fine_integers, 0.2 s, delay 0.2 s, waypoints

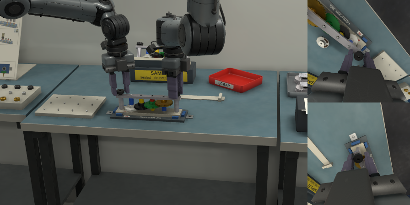R 352 -105 85, 0 0 -100, -98 21 0, 32. L 354 77 85, 0 0 -100, -53 85 0, 32. Base. Camera -1122 -388 693, 89 22 -39, 22 -98 -4
35242,-10511,8525,19726,-24418,26,3206,35407,7716,8516,8672,-30158,43,3162,0,0,0

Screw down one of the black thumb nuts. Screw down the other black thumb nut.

35168,-10517,8478,28634,-13034,18,3306,35364,7789,8449,21287,-23131,-15,3161,-16,10,0
